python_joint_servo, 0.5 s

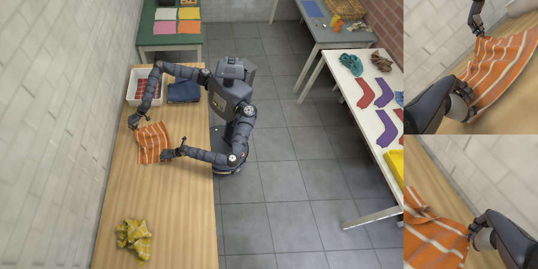R joints 109 49 -122 91 59 -50 72, 666 -317 80, 11 -3 -99, 97 -22 12, 0, tips 15 48 121, 20 57 125, 4 53 124, -13 52 122, -28 54 109. L joints 76 31 -89 90 62 -35 20, 615 -2 20, 16 -18 -97, -64 73 -24, 16, tips 15 -32 125, 21 -62 125, 4 -62 125, -12 -63 122, -28 -65 109. Torso joints 587. Base. Camera 862 692 1423, -34 -41 -85, -76 65 -1
right.servo_j([1.897, 0.860, -2.130, 1.592, 1.024, -0.871, 1.255])
right.gripper.move(0.000)
right.move_thumb(0.015, 0.048, 0.121)
right.move_index(0.020, 0.057, 0.125)
right.move_middle(0.004, 0.053, 0.124)
right.move_ring(-0.013, 0.052, 0.122)
right.move_little(-0.028, 0.054, 0.109)
left.servo_j([1.331, 0.533, -1.546, 1.573, 1.088, -0.614, 0.356])
left.gripper.move(0.016)
left.move_thumb(0.015, -0.032, 0.125)
left.move_index(0.021, -0.062, 0.125)
left.move_middle(0.004, -0.062, 0.125)
left.move_ring(-0.012, -0.063, 0.122)
left.move_little(-0.028, -0.065, 0.109)
torso.move(0.587)
base.move(0.000, 0.000, 0.000)

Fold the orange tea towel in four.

right.servo_j([1.974, 0.935, -2.109, 1.778, 0.883, -1.056, 1.439])
right.move_thumb(0.018, 0.069, 0.110)
right.move_index(0.020, 0.041, 0.119)
right.move_middle(0.004, 0.049, 0.121)
right.move_ring(-0.013, 0.051, 0.122)
right.move_little(-0.028, 0.053, 0.109)
left.servo_j([1.329, 0.532, -1.546, 1.571, 1.086, -0.611, 0.356])
left.gripper.move(0.018)
left.move_thumb(0.016, -0.030, 0.125)
left.move_index(0.021, -0.063, 0.125)
